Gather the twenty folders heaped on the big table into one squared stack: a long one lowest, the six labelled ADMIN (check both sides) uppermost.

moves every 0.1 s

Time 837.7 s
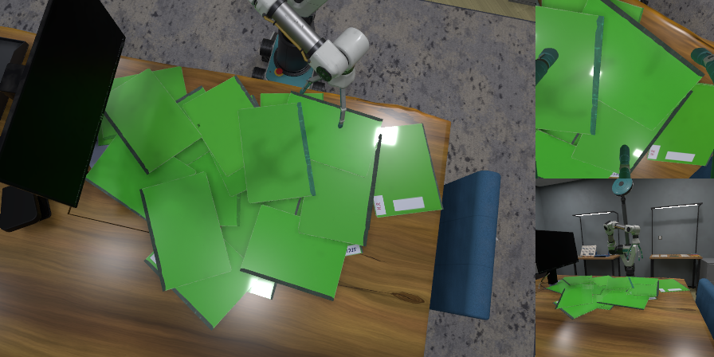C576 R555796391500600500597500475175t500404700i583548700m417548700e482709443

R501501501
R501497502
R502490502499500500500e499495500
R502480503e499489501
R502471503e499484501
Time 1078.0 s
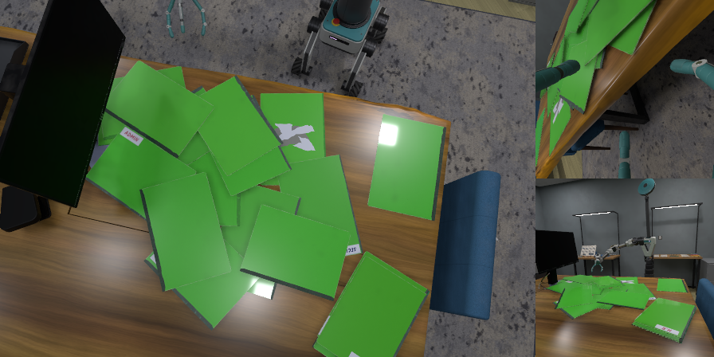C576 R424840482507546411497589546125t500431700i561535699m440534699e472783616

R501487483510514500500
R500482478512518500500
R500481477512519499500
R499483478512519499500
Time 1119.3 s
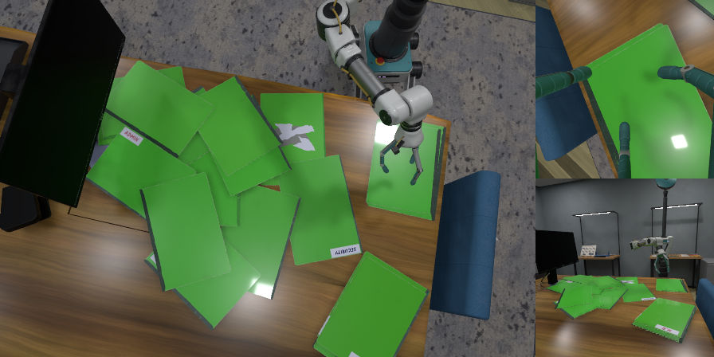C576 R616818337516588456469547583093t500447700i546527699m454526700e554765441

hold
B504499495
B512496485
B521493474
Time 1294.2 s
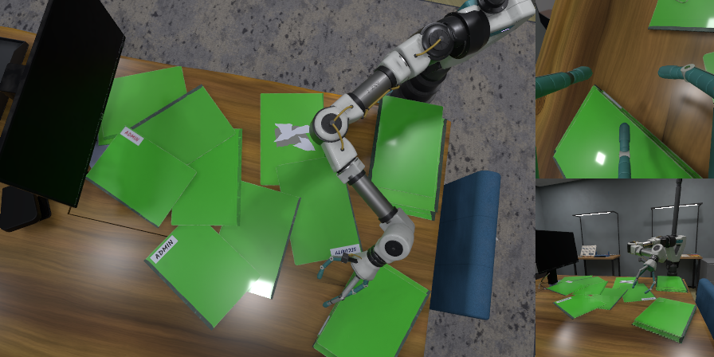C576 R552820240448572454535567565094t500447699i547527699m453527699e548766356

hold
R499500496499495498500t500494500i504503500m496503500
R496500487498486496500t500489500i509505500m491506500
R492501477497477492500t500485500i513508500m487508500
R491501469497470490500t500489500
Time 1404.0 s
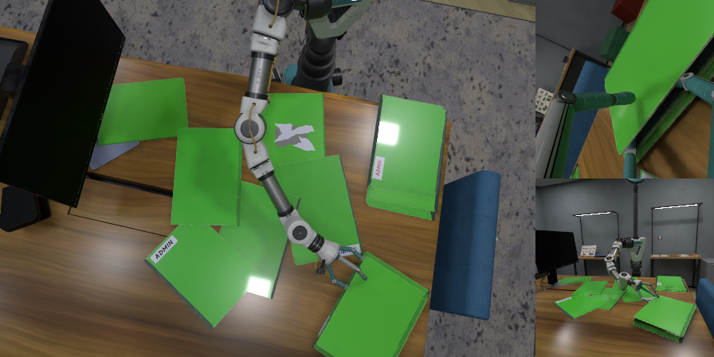C576 R585839249580529448475596515059t500509692i537533700m463532700e490800368

hold
Ri498499500m501499500
Ri499499500m499500500
hold
Ri501500500
hold
R501499502503500504500t500461508i490481500m508485500
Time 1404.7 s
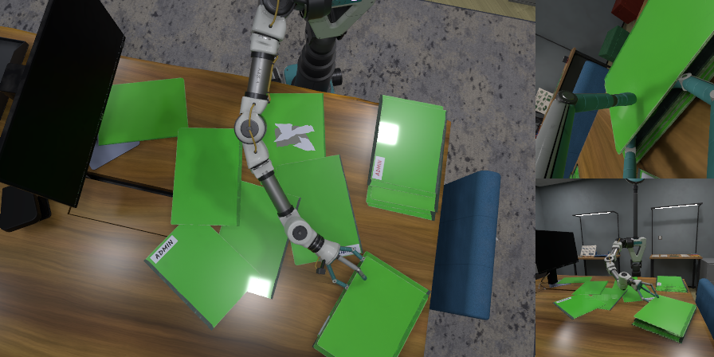C576 R585839249580529448475596515057t500510692i536532700m464531700e490800368

R501497502508500511500t500456508i493482499m503487500
R497494504511500515500t500460506i498489500m498493500
R490494507510501515500t500473501i511500500m489504500
R483495510509501513500t500479500i518507500m487507500
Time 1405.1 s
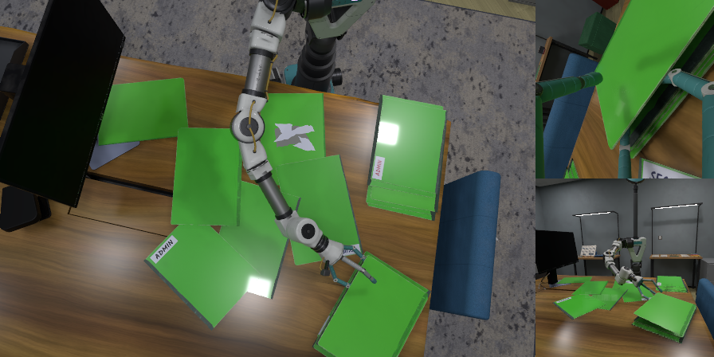C576 R584838251574546452461589525073t500457700i537518700m461523700e488787364

R479494513507500511500i517507499
R479484515507500510500i512507499m495503500
R480469515507499510500i507505499
R483459513506500509500i499502500
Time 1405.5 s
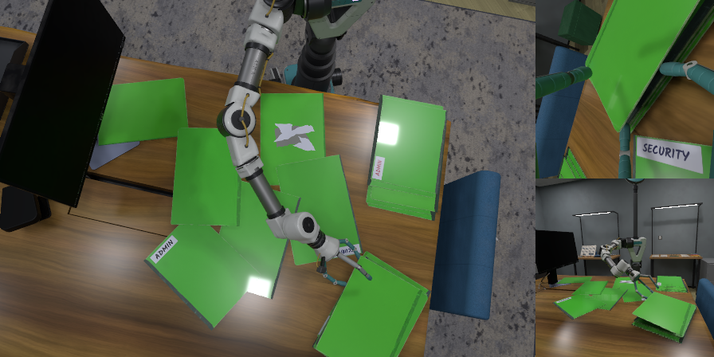C576 R576833255568558456451582531097t500447700i552527699m454527700e481772362

R487459510505500508500i496501501e494446498
R491470507504500506500i495500501
R496483504
hold
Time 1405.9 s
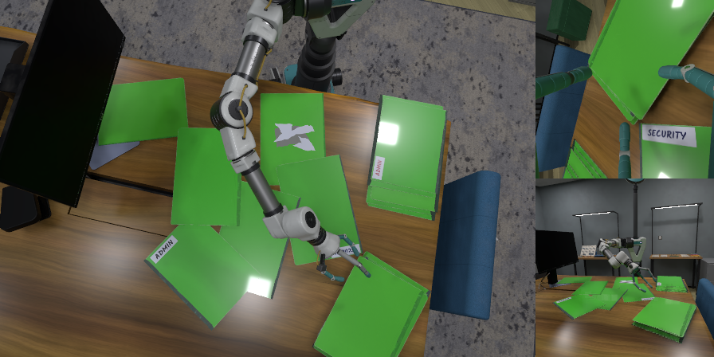C576 R573824257565564458447577535094t500447700i547527700m454527700e479757362

hold
hold
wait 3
R502499501
hold
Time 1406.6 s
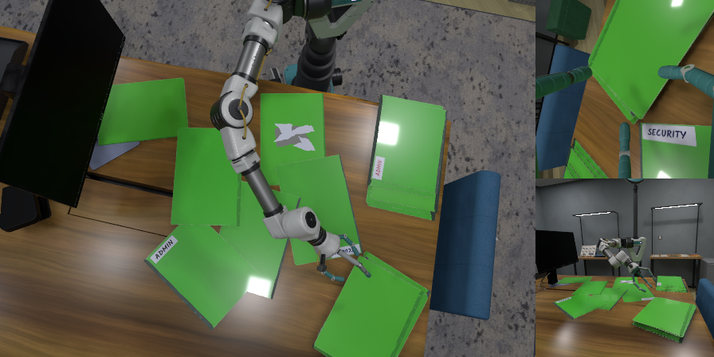C576 R573823257564564458446577535094t500447700i547527700m454527700e479756362

hold
R501500502
hold
hold
R495509494498500498500
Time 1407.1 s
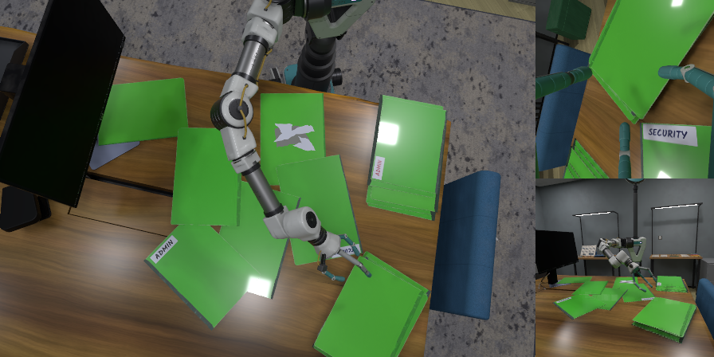C576 R573823257565564458446577535094t500447700i547527700m454527700e479756362

R489519486497499496500
R482530478495499493500
R480535475494499492500
R483535479495500493500
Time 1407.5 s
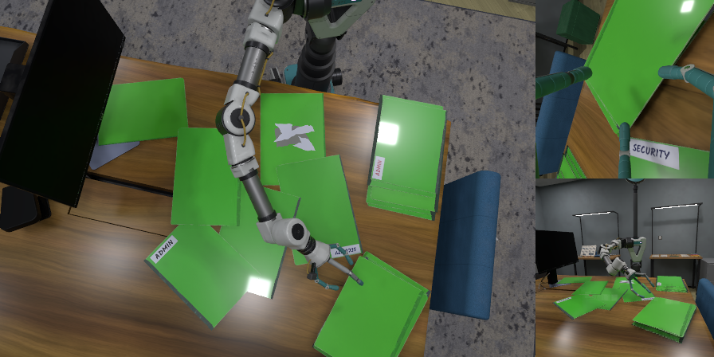C576 R568832250570557456452582530094t500447700i547527700m454527700e480770362

R489532486496501495500
R497527493
R502523497
R506515497
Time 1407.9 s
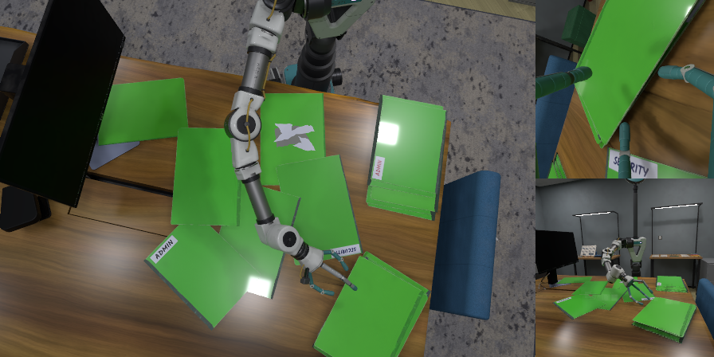C576 R567841246571553455455585529094t500447700i547527700m454527700e485781363

R509509496
R511503494
R512501495500500500500
R511501495
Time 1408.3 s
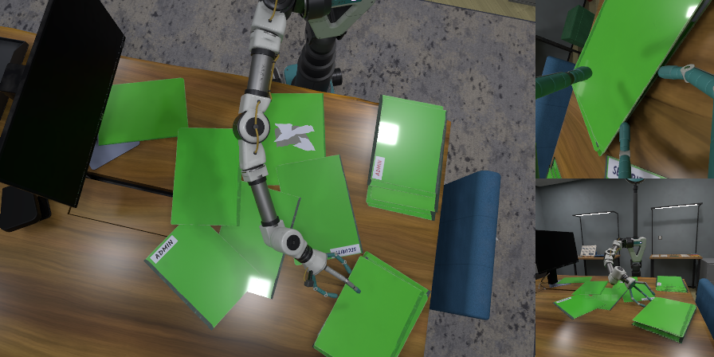C576 R570843244571553454455585529094t500447700i547527700m454527700e491784362

R510500496
R508500497
hold
R502499501
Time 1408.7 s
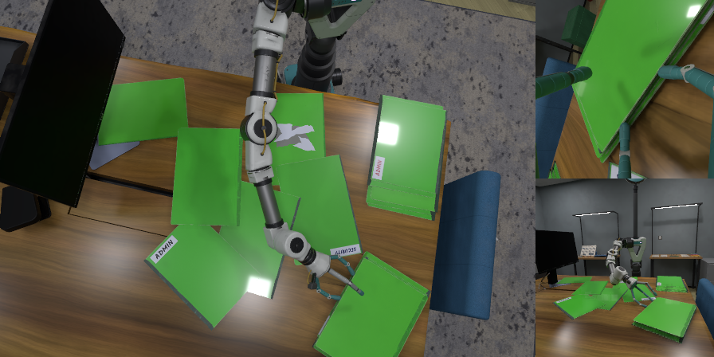C576 R572843242571553455455585529094t500447700i547527700m454527700e497785362

R499497503
R496488505
R494476506
R493462507
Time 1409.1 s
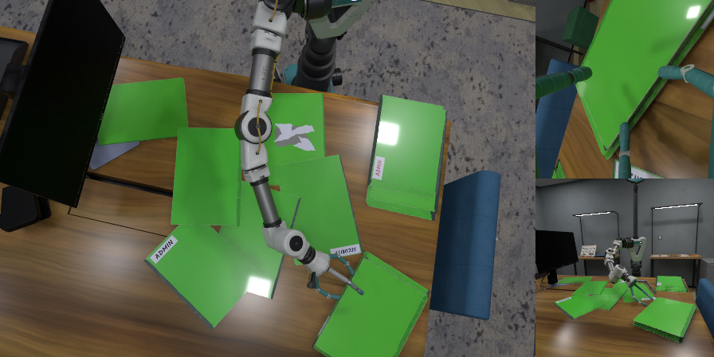C576 R571838243571553454455585529094t500447700i547527700m454527700e493782362

R493453507
R494454507e478467499
R495462506e485472499
R497476504
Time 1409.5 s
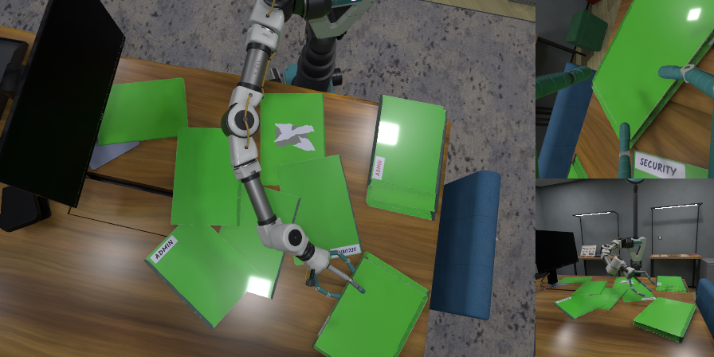C576 R569823245571553454455585528094t500447700i547527700m454527700e484772361

hold
hold
R501499502
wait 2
R488499503501502501500t500494500i504502500m495503500
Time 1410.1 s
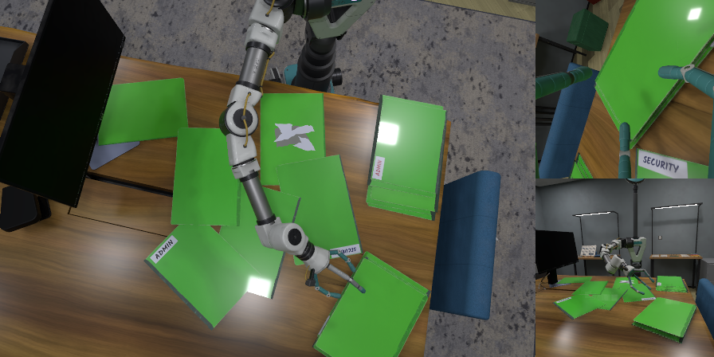C576 R568822245571553454455585529094t500447700i547527700m454527700e483769362

R472499505501504502500t500488500i509505500m490505500
R452498507502507504500t500485500i513507500m487507500
R438498510503509505500
R429498511505510506500
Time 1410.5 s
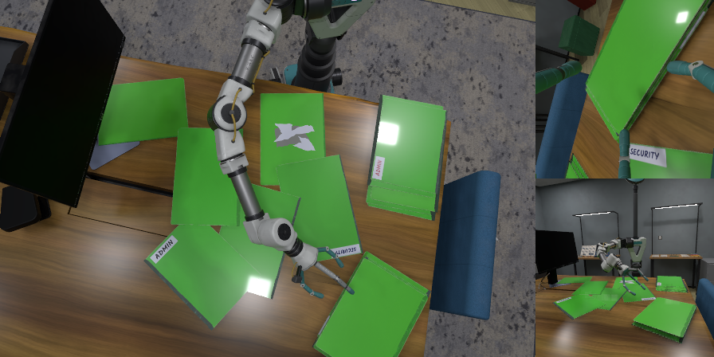C576 R555822246566557451454582533122t500432700i559534700m441533700e472765365

R425497511505511506500
R424497511506511506500e464475520
R424498511506511506500e468476520
R424498511506511506500
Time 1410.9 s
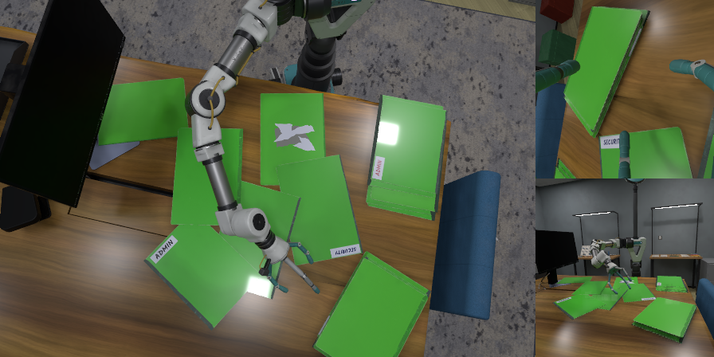C576 R528821249555564446454577544125t500431700i560534700m440534700e459757372

R424498511506511505500
R423497511506512505500
R424497511506512505500e477495519
R424497511506511505500e480500516
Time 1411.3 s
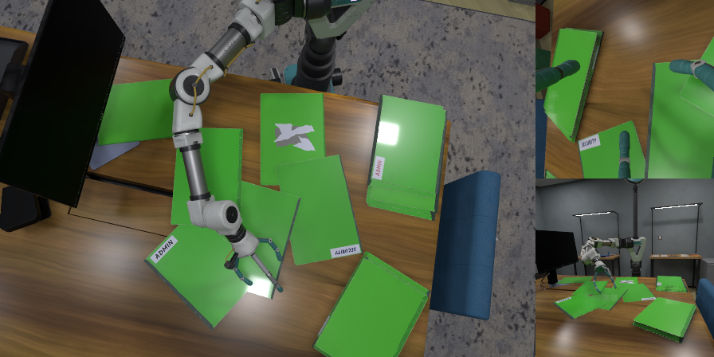C576 R501821252544570444457571555125t500431700i560534700m440534700e449752379

R423498510507511505500e484502515
R423498510507512505500
R424498510507512505500
R426497510507511504500
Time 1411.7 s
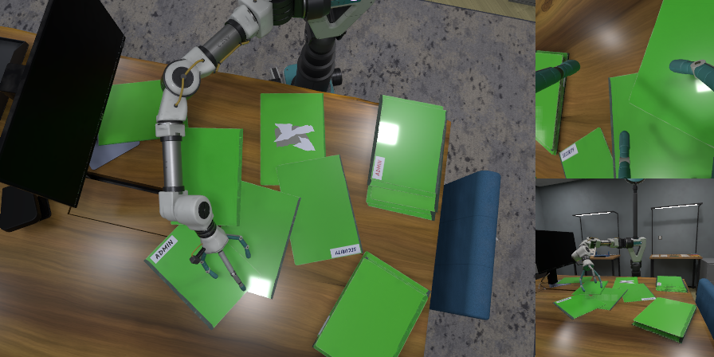C576 R475821255533577445461564566125t500431700i560534700m440534700e443751384

R430497510507510504500
R442498508505509503500
R457498506504507503500
R475499504
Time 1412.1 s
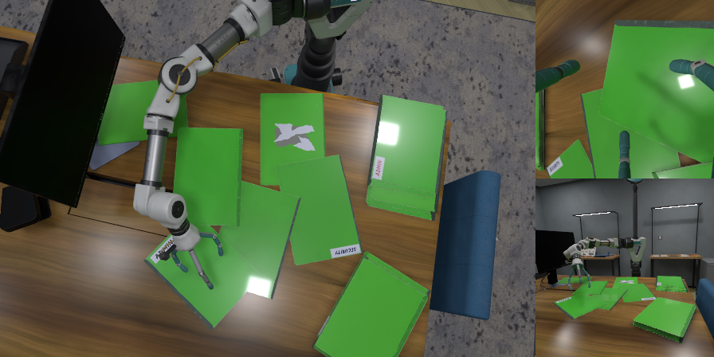C576 R453820257524581447467558574125t500431700i560534700m440534700e442751386

R489499503
hold
hold
hold
hold
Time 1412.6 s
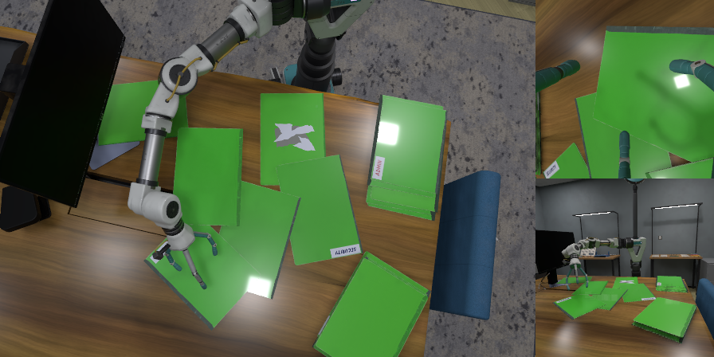C576 R449820257523582447467557575125t500431700i560534700m440534700e442751386

B501502498
B503509493
B507520485
B511530478
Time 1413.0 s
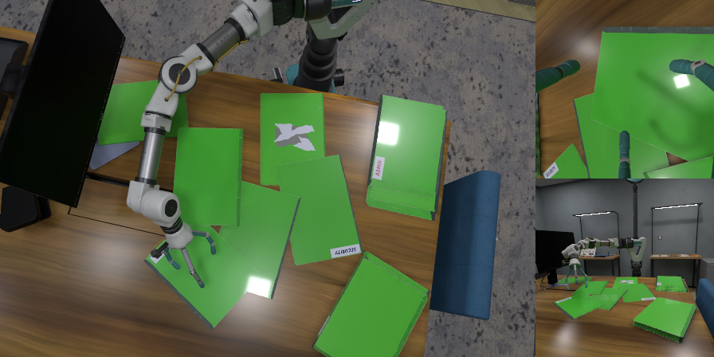C576 R448821259522582447469557576125t500431700i560534700m440534700e444751388

B514539471
B516547465
B519553459
B522556456
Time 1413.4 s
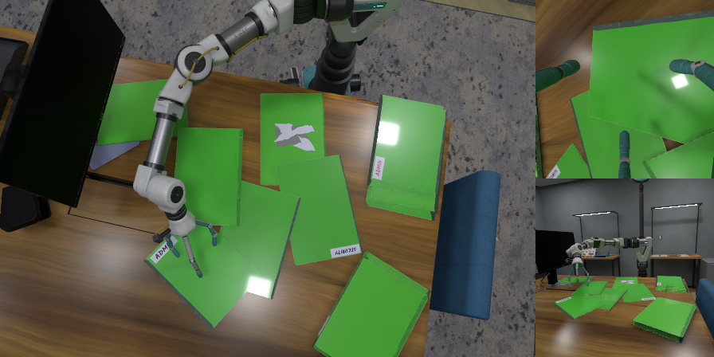C576 R447820268516582445477557579125t500431700i560534700m440534700e456750397

B523559454
B523560453
R500501503 B523560452
B523558454
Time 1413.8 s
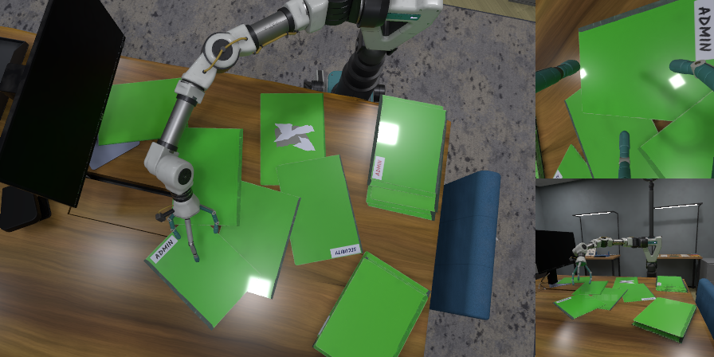C576 R447820280508582443488557581125t500431700i560534700m440534700e473751406

B521555457
B519550462
B516543467
B513535473
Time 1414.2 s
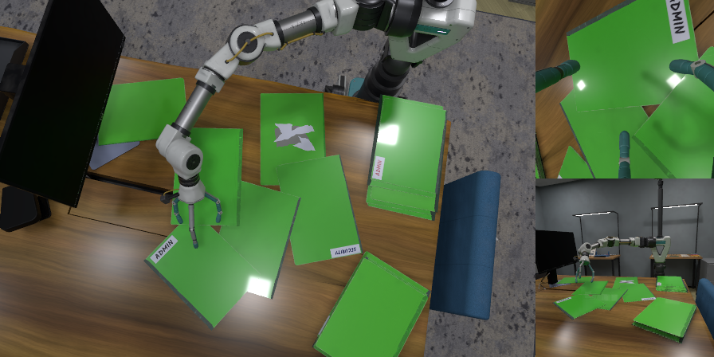C576 R448820290501582443498557582125t500431700i560534700m440534700e489751412

B509526480
B506516487
B502507494
hold
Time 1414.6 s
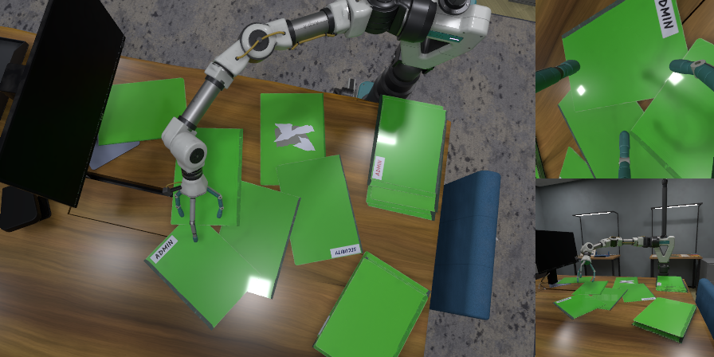C576 R448820294498582443502557582125t500431700i560534700m440534700e495752413

hold
hold
hold
hold
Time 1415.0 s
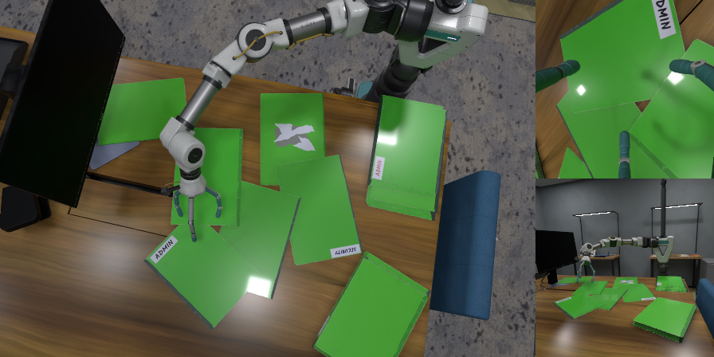C576 R447821294499582443502557582125t500431700i560534700m440534700e494752413

hold
hold
hold
hold
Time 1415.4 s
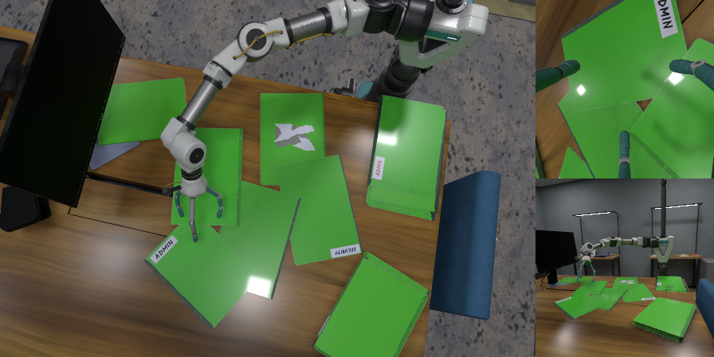C576 R447820294498582443502557582125t500431700i560534700m440534700e495751413

R502512496
R503526490
R503541484
R503549481
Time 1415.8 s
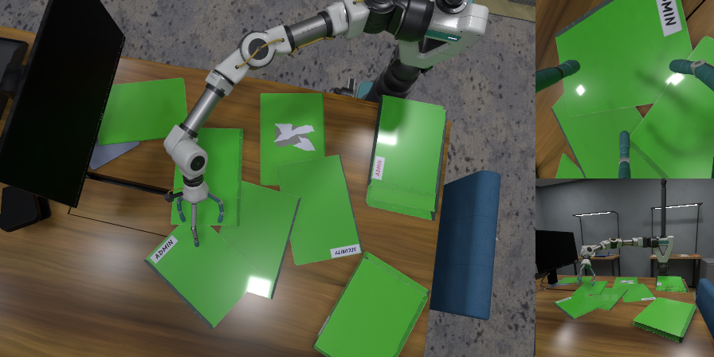C576 R448829290499582443502557582125t500431700i560534700m440534700e496755409

R502547485
R502540489
R502530495
R502522499
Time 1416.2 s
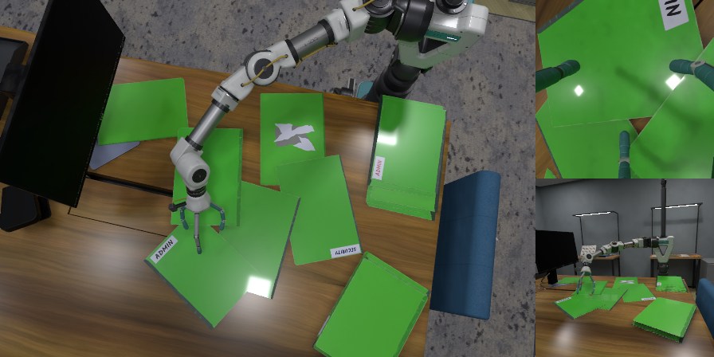C576 R448843286499582443502557582125t500431700i560534700m440534700e500765401

R502513501
hold
R503502502500499501500
hold
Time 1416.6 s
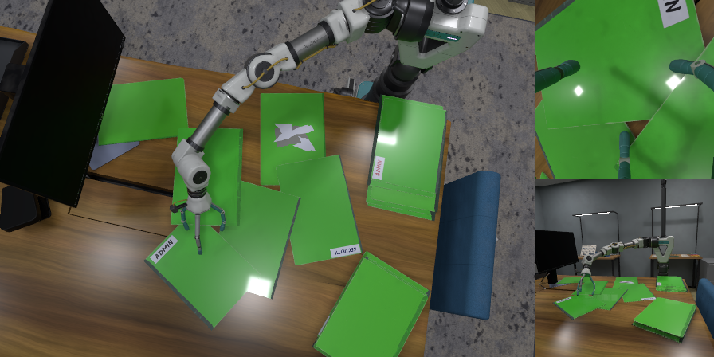C576 R448845286499582443501557582125t500431700i560534700m440534700e500768401

hold
R502499502500500500500
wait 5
R503499502
hold
hold
hold
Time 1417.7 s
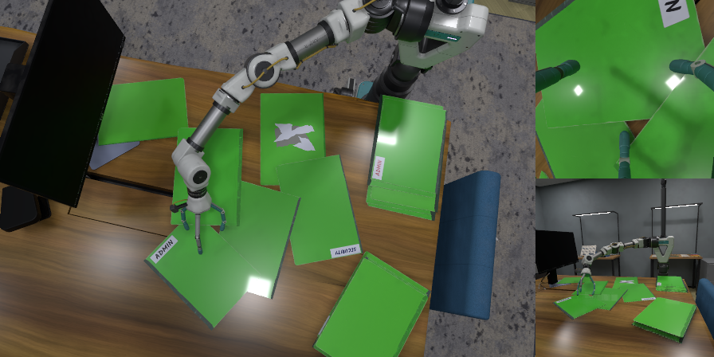C576 R448845286499582443501557582125t500431700i560534700m440534700e500768401

R502500507
R502500513
R503500520
R503500525
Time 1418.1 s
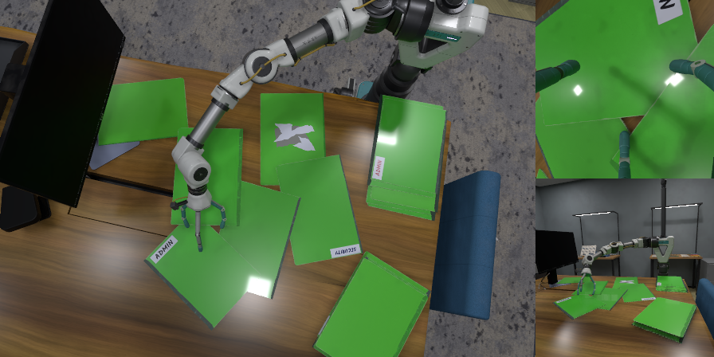C576 R448845289499582443501557582125t500431700i560534700m440534700e498766405

R503501531502500500500
R503502536503500500500m500501500
R503502539504500500500
R503502541504500499500m500502500
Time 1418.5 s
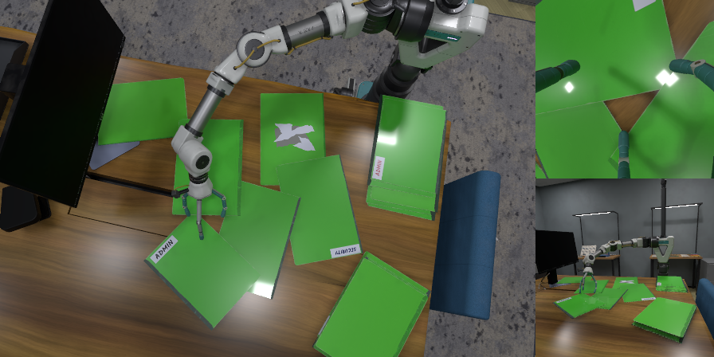C576 R448846300498583445501555583125t500431700i560534700m440533700e493762416

R503502541504500499500
R503501540503500499500
R503500540503500500500
R502500540504500500500i500502500
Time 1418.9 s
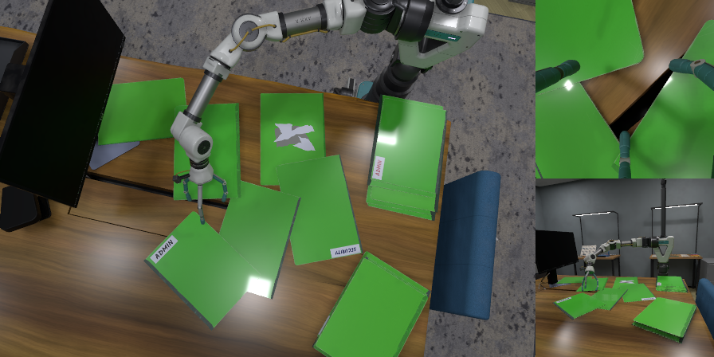C576 R448846313499585448502552585125t500431700i560533700m440535700e490759428

R503501537504500501500
R503501532503500501500
R503501521502500501500i500502499
hold
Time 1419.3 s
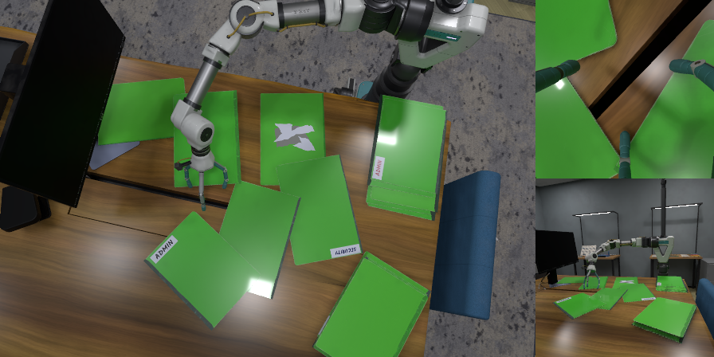C576 R449847324497587451501549587125t500431700i560534700m440535700e489758438

hold
R502500501i501502500
hold
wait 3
R501500500
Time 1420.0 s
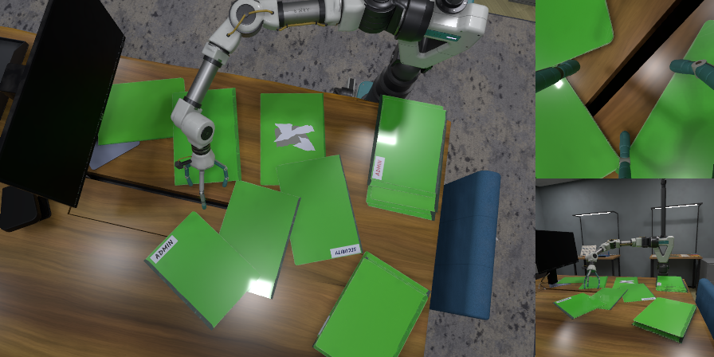C576 R449847325497587451501549587125t500431700i560534699m440535700e489758438

hold
Ri501502500
R501500501
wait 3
B499500500
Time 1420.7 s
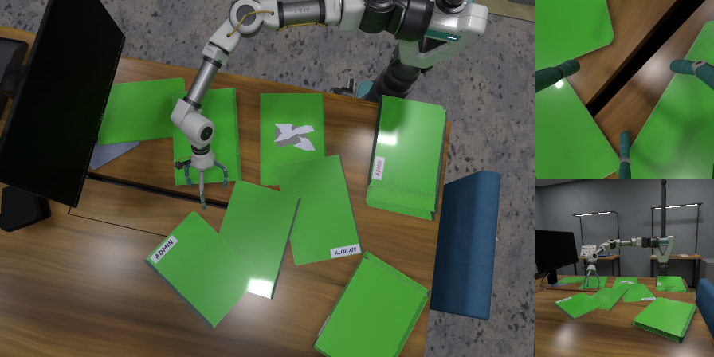C576 R449847325497587451501549587125t500431700i560535699m440535700e489758438

B497500500
B495499500
B494498500
B494498500
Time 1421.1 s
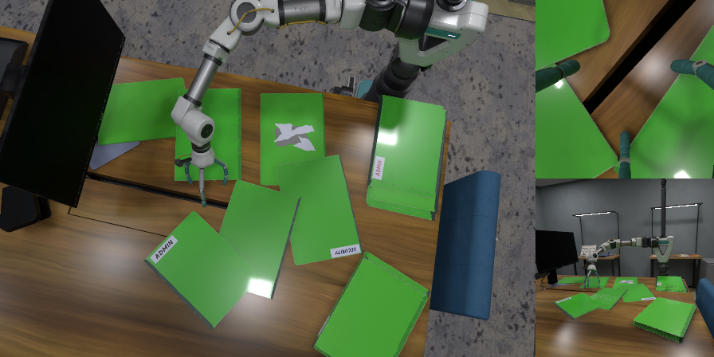C576 R449847327497587452501549587126t500431700i561535699m440535700e489758440

B493498500
Ri500500501 B492498500
B491498500
B490498500
